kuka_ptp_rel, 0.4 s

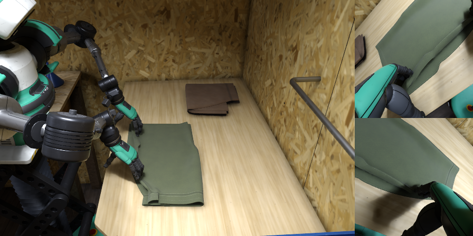R joints 96 30 -122 124 -127 69 -71, 326 -43 40, -30 2 -95, 95 -6 -30, 96, tips 15 -13 123, 21 106 124, 4 106 126, -13 107 121, -29 104 102. L joints 74 74 -104 137 41 -65 72, 306 201 39, -30 2 -95, -95 6 30, 96, tips 15 12 123, 21 -107 124, 4 -107 125, -13 -107 122, -27 -102 103. Torso joints 313. Base. Camera 505 -848 773, 2 84 -54, 100 -4 -2

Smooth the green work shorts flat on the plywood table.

R: PTP_REL {A1 -0.46, A2 -0.34, A3 -0.20, A4 2.52, A5 -1.34, A6 1.64, A7 2.74}
L: PTP_REL {A1 -1.44, A2 2.44, A3 -0.73, A4 3.34, A5 -2.79, A6 -0.39, A7 1.32}
L: GRIP(95.8)
